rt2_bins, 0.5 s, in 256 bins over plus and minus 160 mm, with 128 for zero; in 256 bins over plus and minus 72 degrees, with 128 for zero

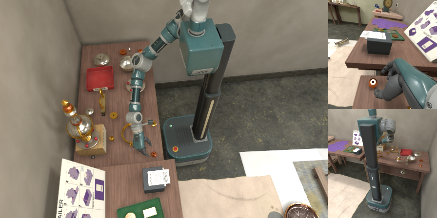R 347 301 790, -43 18 -88, 38 92 0, 34, tips 15 13 124, 15 80 126, 6 44 74, -10 40 66, -21 39 59. Base. Camera 351 858 2165, -9 -51 -86, -99 17 0

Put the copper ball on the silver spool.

0 113 135 95 128 128 128 164 128 128 128 128 128 128 128 128 128 128 128 128 128 128 128 128 128 128
